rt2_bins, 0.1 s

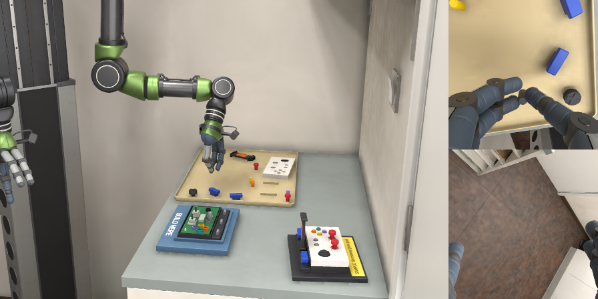R 309 -221 1003, 58 0 -82, 82 0 58, 126, tips 0 -75 146, 12 74 147, -12 74 147. L 287 394 909, -3 4 -100, 39 -92 -5, 3, tips 0 10 146, 12 -10 146, -12 -10 147. Base. Camera 1600 -653 1534, -73 61 -32, 64 77 0

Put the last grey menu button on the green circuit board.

0 128 128 128 128 128 128 0 128 128 128 128 128 128 128 128 128 144 114 133 125 130 113 255 128 128 128 128 128 128 128 128 128 128 128 128
